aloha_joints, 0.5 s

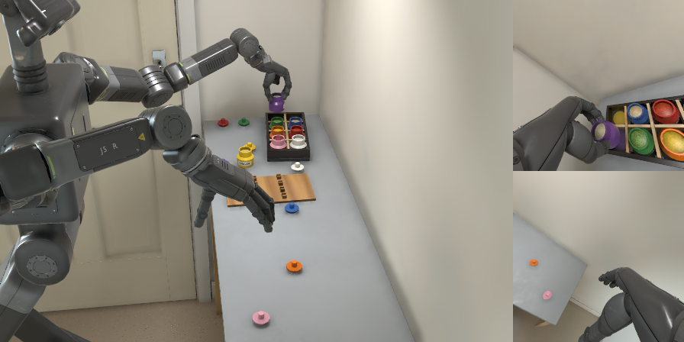R joints 3 119 14 124 98 -58 44, 383 -326 339, 0 0 -100, 100 0 0, 96, tips 15 -12 123, 21 106 124, 4 106 125, -13 107 122, -28 104 102. L joints 46 48 -5 57 34 -70 5, 556 617 116, 1 0 -100, -89 -45 0, 30, tips 15 -24 124, 24 -69 125, 6 -70 125, -10 -43 56, -22 -42 50. Torso joints 345. Base. Camera 360 -1267 1030, 6 84 -53, 100 -7 -1
[0.808, 0.830, -0.089, 0.993, 0.597, -1.228, 0.087, 0.32, 0.015, -0.024, 0.124, 0.024, -0.069, 0.125, 0.006, -0.070, 0.125, -0.010, -0.043, 0.056, -0.022, -0.042, 0.050, 0.059, 2.071, 0.252, 2.169, 1.717, -1.020, 0.769, 1.00, 0.015, -0.012, 0.123, 0.021, 0.106, 0.124, 0.004, 0.106, 0.125, -0.013, 0.107, 0.122, -0.028, 0.104, 0.102, 0.345, 0.000, 0.000, 0.000]

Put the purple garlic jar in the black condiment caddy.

[0.773, 0.816, -0.083, 0.977, 0.595, -1.182, 0.086, 0.17, 0.017, -0.042, 0.119, 0.022, -0.059, 0.123, 0.006, -0.061, 0.122, -0.010, -0.043, 0.056, -0.021, -0.042, 0.050, 0.059, 2.071, 0.252, 2.169, 1.717, -1.020, 0.769, 1.00, 0.015, -0.012, 0.123, 0.021, 0.106, 0.124, 0.004, 0.106, 0.125, -0.013, 0.107, 0.122, -0.028, 0.104, 0.102, 0.345, 0.000, 0.000, 0.000]
